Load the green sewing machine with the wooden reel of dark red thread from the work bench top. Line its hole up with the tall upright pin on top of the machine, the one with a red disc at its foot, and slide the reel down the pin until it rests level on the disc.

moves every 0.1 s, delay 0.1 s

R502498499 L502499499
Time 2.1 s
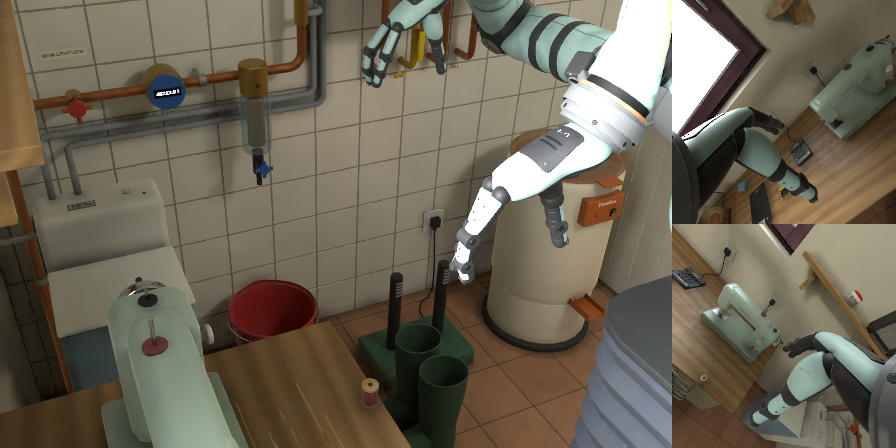C534 R521586468500600500409500459080t513490603i520589604m505590605e566589529 L535588370500600500591500541081t513510603i518411604m503411605e591549312

hold
Ri501500500
Rm501500500
Ri502500500m502500500
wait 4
R502499499i500499500
R501504498t500506501i500491501m500494500
R501509497500501500500t500511501i500486501m500488500
R500517495t500512501i500487500m500488500
R499525493500502500500t500512500i500496500m500488500
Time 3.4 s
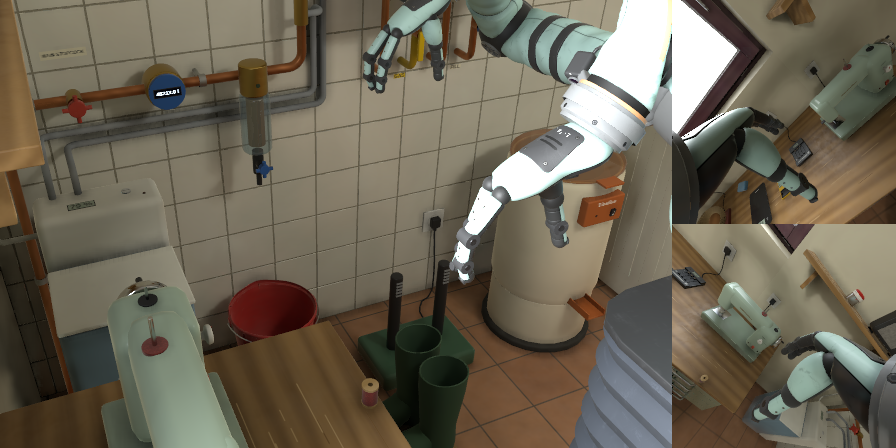C534 R521589468500600500409500460073t513496604i520580605m505583605e566591529 L535588370500600500591500541081t513510603i518411604m503411605e591549312

R498533490500503501500t500504500i500495500m500495500e499528495
R497540488500503501500t500505500m500495500e499535493
R497545487500503500500t500504500i500498500m500499500e501538491
R497548487500503500500t500513499i500495500m500494499e503541487
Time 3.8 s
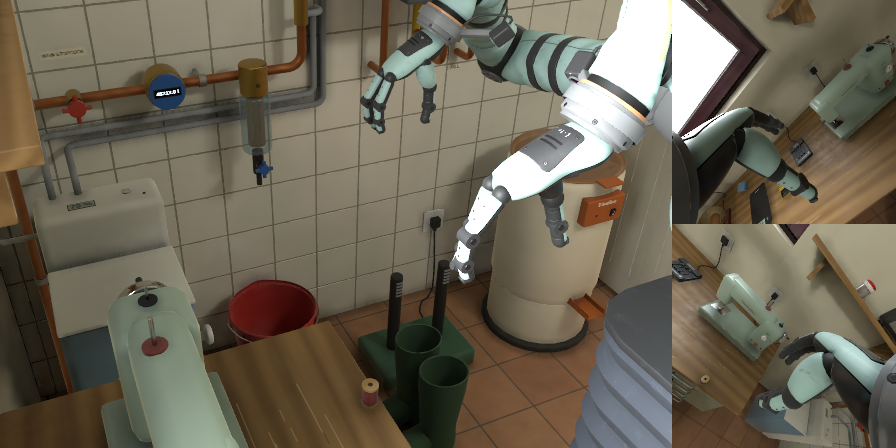C534 R519604464500600500407500463055t513505605i520572605m505573605e566602527 L535588370500600500591500541081t513510603i518411604m503411605e591549312

R496547487500503500500t500501500i500499500m500499500e506544486
R497547486500503501500e508545482
R497548486500503501500m500501500e512546479
R497548487500503500500i500501500e516545476
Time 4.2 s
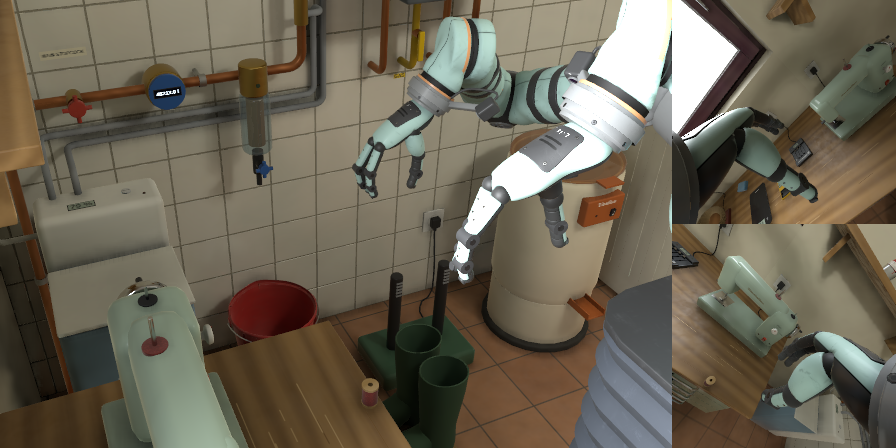C534 R517626458500600500405500467047t513510605i520569605m505571605e568621521 L535588370500600500591500541081t513510603i518411604m503411605e591549312

R497548487500504500500e520542474
R496549487500504501500e522538475
R496549487501503501500e523532477
R497549488501503501500
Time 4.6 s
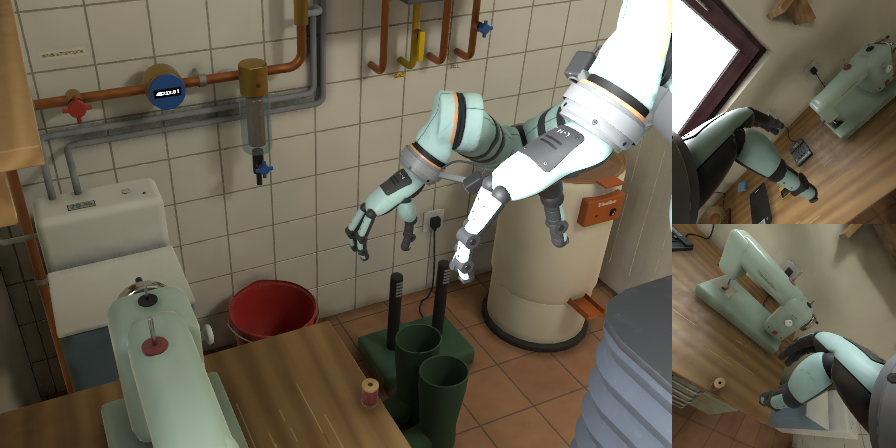C534 R515648452500600499404500473050t513508605i520570605m505571605e576639511 L535588370500600500591500541081t513510603i518411604m503411605e591548312

R497548489500503501500
R497549490500503501500
R498548491500503500500
R498545493
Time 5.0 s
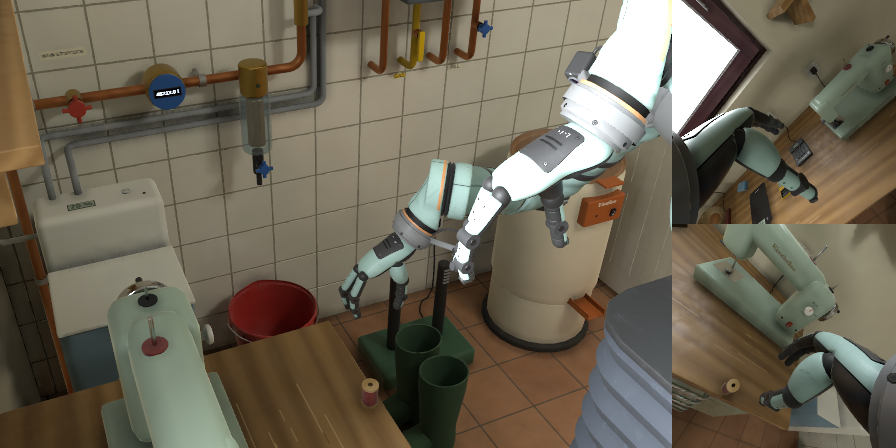C534 R513670447500600500403500477050t513508605i520570605m505571605e585648503 L535588370500600500591500541081t513510603i518411604m503411605e591548312

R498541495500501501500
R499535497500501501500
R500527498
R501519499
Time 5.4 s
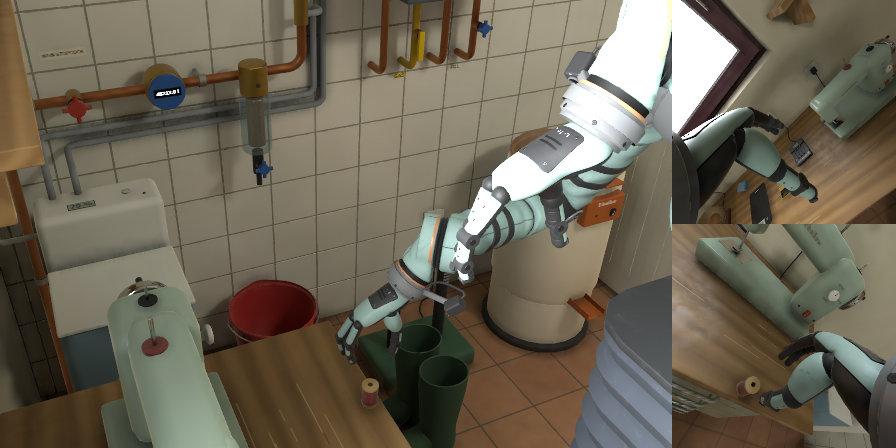C534 R512689444500600500402500479050t513508605i520570605m505571605e589651499 L535588370500600500591500541081t513510603i518411604m503411605e591548312

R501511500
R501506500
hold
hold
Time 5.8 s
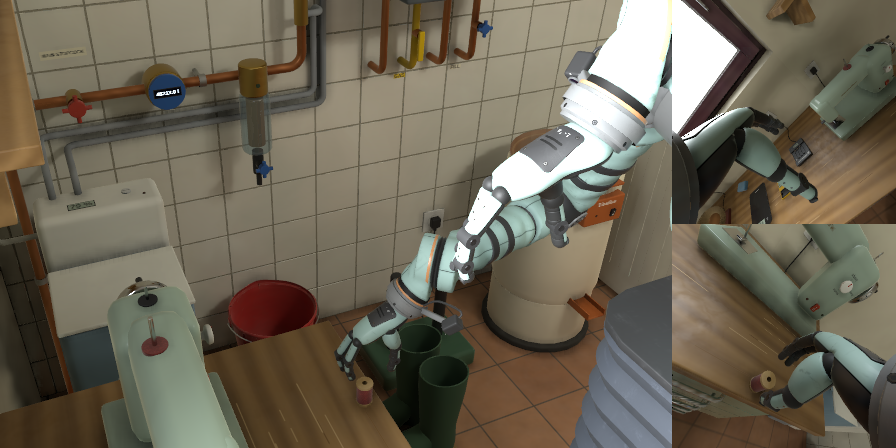C534 R511695444500600500402500479050t513508605i520570605m505571605e590652498 L535588370500600500591500541081t513510603i518411604m503411605e591548312

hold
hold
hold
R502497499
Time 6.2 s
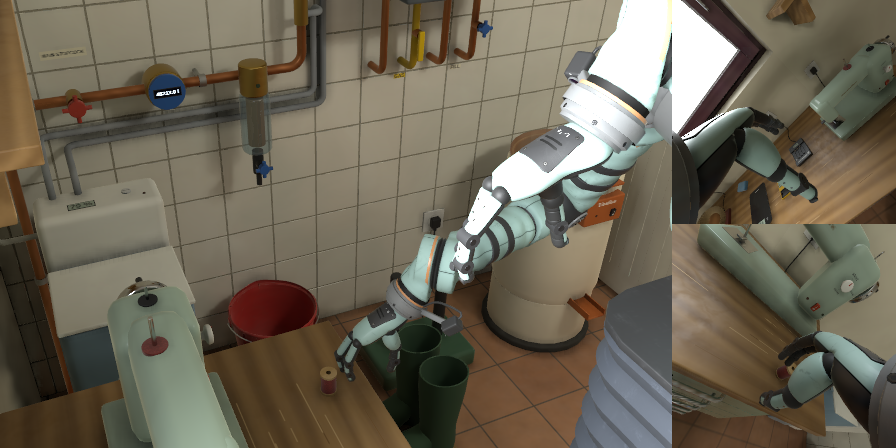C534 R511695444500600500402500479050t513508605i520570605m505571605e590652498 L535588370500600500591500541081t513510603i518411604m503411605e591549312

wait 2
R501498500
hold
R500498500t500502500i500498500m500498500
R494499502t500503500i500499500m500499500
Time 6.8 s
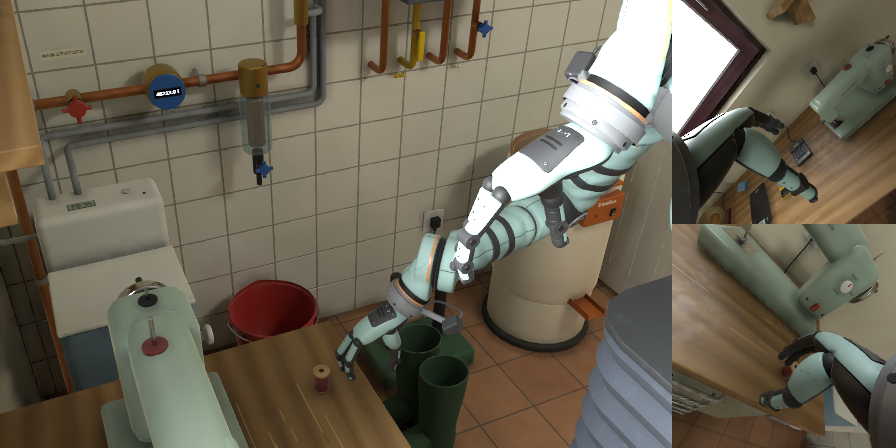C534 R512695444500600500402500479050t513508605i520570605m505571605e590652498 L535588370500600500591500541081t513510603i518411604m503411605e591549312

R486500506t501513499i500494500m500494500
R478500509t500503500i500497500m500497500
R473501511t500510498i500494499m500494499
R471504511t499496500i500501500m500501500
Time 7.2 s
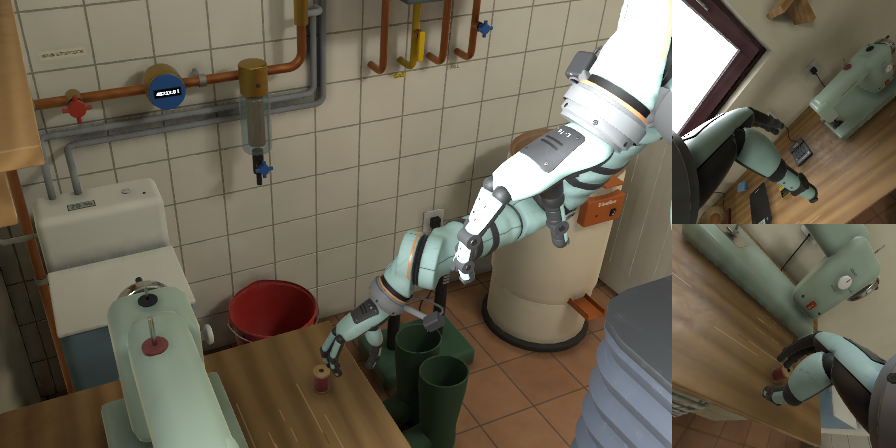C534 R504696447500600500402500479038t513515604i520566605m505566605e585651498 L535588370500600500591500541081t513510603i518411604m503411605e591549312

R471507512m500501500
R479512508m500502501
R490518504
R498517501
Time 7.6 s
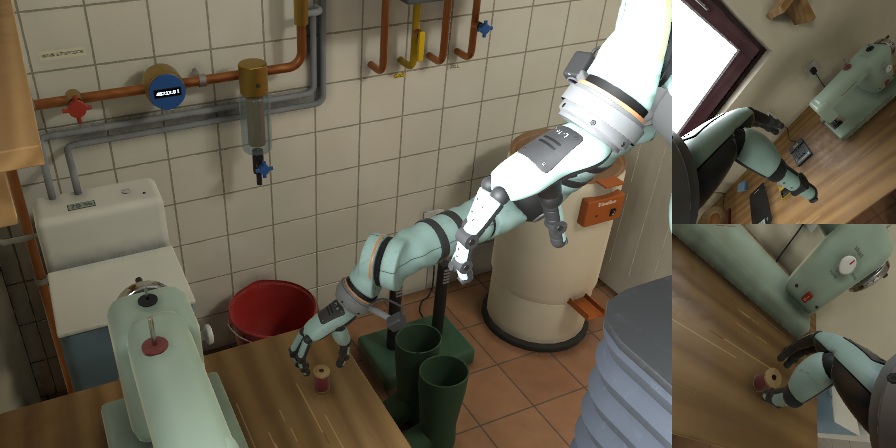C534 R493701451500600500402500479042t512512604i520567605m505567605e577648497 L535588370500600500591500541081t513510603i518411604m503411605e591548312

R501513500
R502508499
R502504499
hold
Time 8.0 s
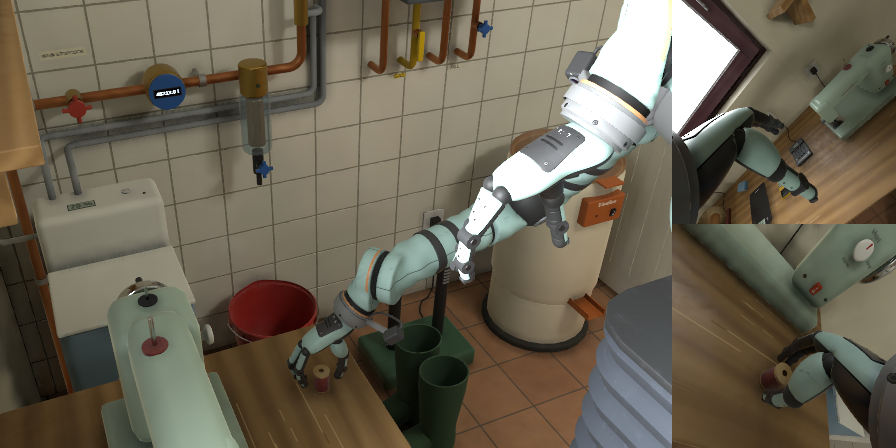C534 R492707451500600500402500479042t512512604i520567605m505567605e576649496 L535588370500600500591500541081t513510603i518411604m503411605e591548312

hold
hold
Rt500506500i500495500m500495500
hold
Ri500495500m500495500
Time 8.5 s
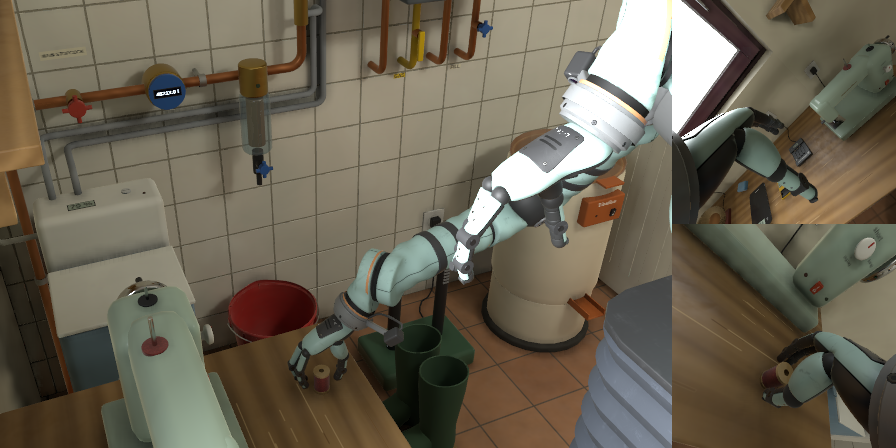C534 R492707451500600500402500479037t512515604i520564605m505564605e577650495 L535588370500600500591500541081t513510603i518411604m503411605e591548312

Rt500504500i500495500m500495500
Rt500504500i500495500m500495500
Rt500504500i500495500m500495500
Rt500504500i500495500m500494500
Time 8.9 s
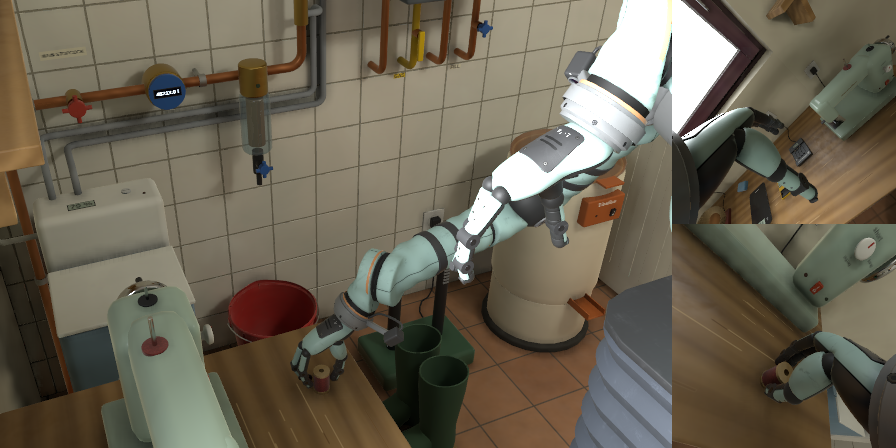C534 R492707451500600500402500479026t512520604i520558605m505558605e577650495 L535588370500600500591500541081t513510603i518411604m503411605e591548312

Rt500504500i500494500m500494500
Rt500499500i500494500m500497500
Rt500502499i500499499m500498499
Rt501508498i500498499m500497498
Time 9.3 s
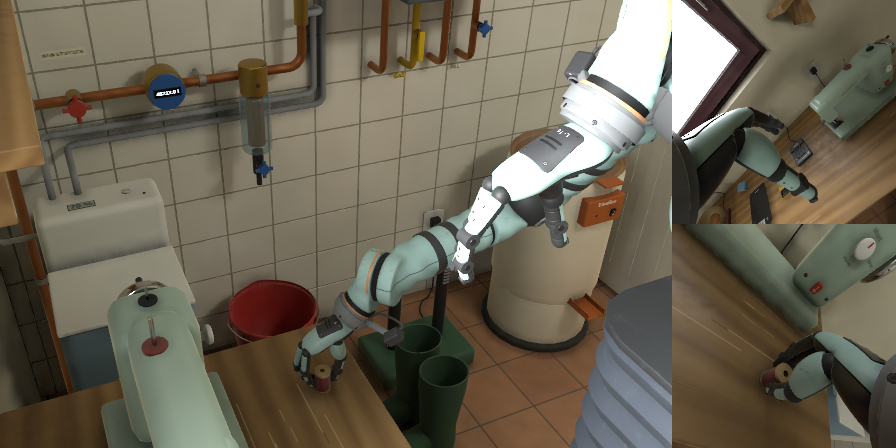C534 R492707451500600500402500479021t512520605i520553606m505554606e577649495 L535588370500600500591500541081t513510603i518411604m503411605e591548312

Rt502514497i499497499m500496498
R501496500t501514497i499495499m500495498
R501492500i499494498m500494498
R501487499t500510498
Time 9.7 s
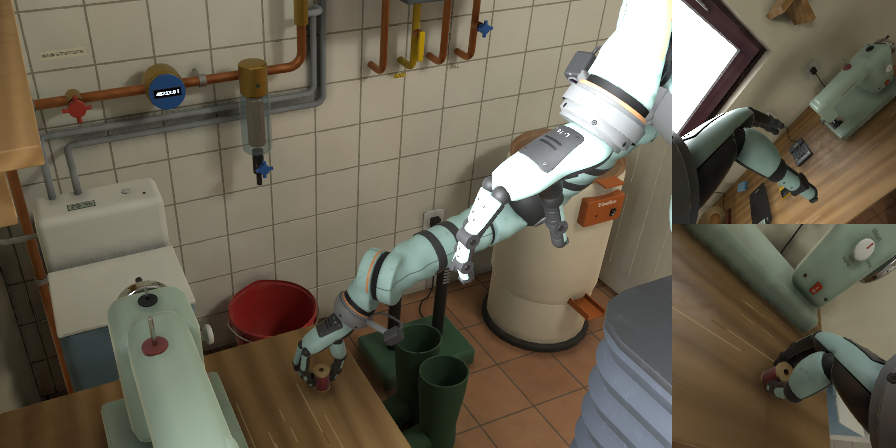C534 R492706451500600500402500479019t513523604i520554606m505554605e577649495 L535588370500600500591500541081t513510603i518411604m503411605e591548312

R502480499t500508498i499495498m500495498
R502472499i499496499
R501464499
R499457499t501511497i499495499e491491509
